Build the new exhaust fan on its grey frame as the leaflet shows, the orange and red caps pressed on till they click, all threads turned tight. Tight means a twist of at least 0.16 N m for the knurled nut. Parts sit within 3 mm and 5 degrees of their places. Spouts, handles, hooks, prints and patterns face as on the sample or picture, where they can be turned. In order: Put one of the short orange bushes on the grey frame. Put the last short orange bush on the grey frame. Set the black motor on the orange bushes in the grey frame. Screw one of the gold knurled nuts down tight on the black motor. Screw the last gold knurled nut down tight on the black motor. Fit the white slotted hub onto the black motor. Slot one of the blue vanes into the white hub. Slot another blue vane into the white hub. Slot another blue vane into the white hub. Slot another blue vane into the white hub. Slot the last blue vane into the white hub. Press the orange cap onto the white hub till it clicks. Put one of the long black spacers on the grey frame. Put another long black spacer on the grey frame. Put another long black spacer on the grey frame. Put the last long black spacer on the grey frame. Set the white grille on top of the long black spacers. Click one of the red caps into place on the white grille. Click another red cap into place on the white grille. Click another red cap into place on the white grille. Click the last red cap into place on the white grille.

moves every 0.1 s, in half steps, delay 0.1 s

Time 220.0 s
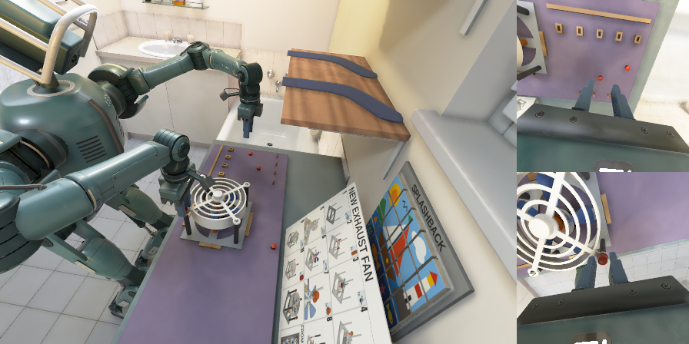C543 R462638354501600500484500401025e423576289 L502632440500600500523500597033e452584494

R528474425 L520554497
R532482404 L522558496500498500500
R534486400 L523558497
R535488399 L523558497e512518486
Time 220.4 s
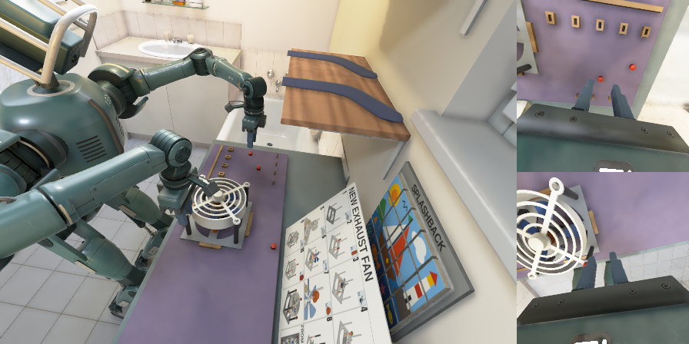C543 R467633340501600500484500401025e417578283 L506643440500600500522500598033e454588492

R535490399 L522556496498500501500
R535490399e478504484 L522556496
R534490400498500501500 L522556496499498498500
R535486402 L518546496
